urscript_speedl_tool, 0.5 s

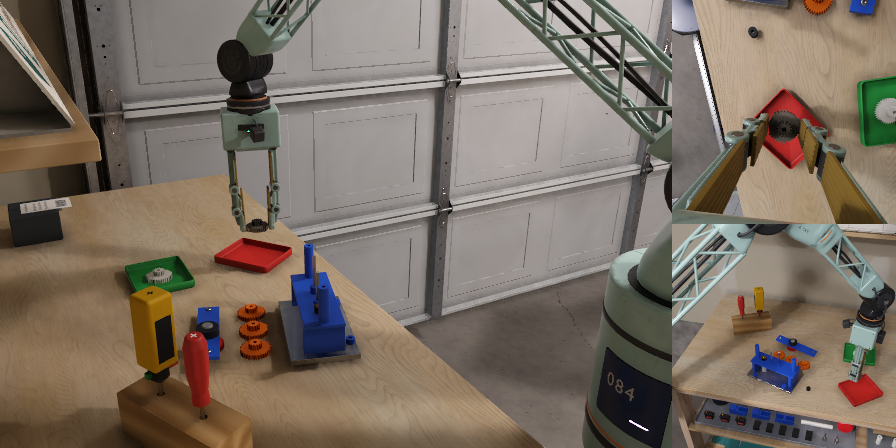R -176 511 1316, 2 100 -2, -98 2 -18, 48. Camera 1482, 0 37 93, 100 0 0

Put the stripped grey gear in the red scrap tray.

speedl(in_tool([-0.041, 0.010, 0.018, 0.00, 0.00, 0.00]), a=5)
rq_move(203)
